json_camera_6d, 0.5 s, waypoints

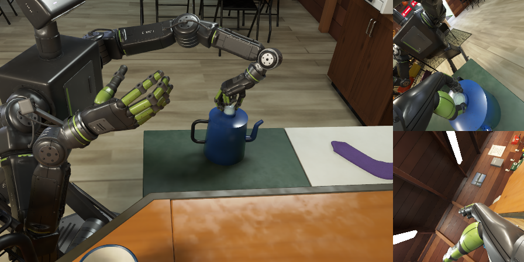R -107 -108 698, 54 -79 30, 71 23 -67, 96, tips 15 -12 123, 21 106 124, 4 106 125, -13 107 122, -28 104 102. L 117 -85 1276, -5 79 61, 100 4 2, 27, tips 16 -28 124, 24 -67 125, 6 -74 125, -10 -43 56, -22 -42 51. Base. Camera 909, 6 -79 -61
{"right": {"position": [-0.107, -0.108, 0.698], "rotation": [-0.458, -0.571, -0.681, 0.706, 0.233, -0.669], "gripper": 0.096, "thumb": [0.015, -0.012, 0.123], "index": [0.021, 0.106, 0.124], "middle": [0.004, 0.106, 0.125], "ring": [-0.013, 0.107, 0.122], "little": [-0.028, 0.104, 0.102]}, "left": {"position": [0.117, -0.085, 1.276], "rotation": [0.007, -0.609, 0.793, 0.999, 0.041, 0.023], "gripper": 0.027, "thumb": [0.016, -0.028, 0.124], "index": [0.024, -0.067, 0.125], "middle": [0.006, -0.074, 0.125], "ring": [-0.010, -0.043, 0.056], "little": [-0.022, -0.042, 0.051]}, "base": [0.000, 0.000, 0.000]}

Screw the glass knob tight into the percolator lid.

{"right": {"position": [-0.107, -0.108, 0.698], "rotation": [-0.458, -0.571, -0.681, 0.706, 0.233, -0.669], "gripper": 0.096, "thumb": [0.015, -0.012, 0.123], "index": [0.021, 0.106, 0.124], "middle": [0.004, 0.106, 0.125], "ring": [-0.013, 0.107, 0.122], "little": [-0.028, 0.104, 0.102]}, "left": {"position": [0.115, -0.083, 1.275], "rotation": [-0.221, -0.608, 0.763, 0.974, -0.093, 0.208], "gripper": 0.039, "thumb": [0.016, -0.020, 0.125], "index": [0.024, -0.074, 0.125], "middle": [0.006, -0.080, 0.126], "ring": [-0.010, -0.043, 0.056], "little": [-0.021, -0.041, 0.052]}, "base": [0.000, 0.000, 0.000]}
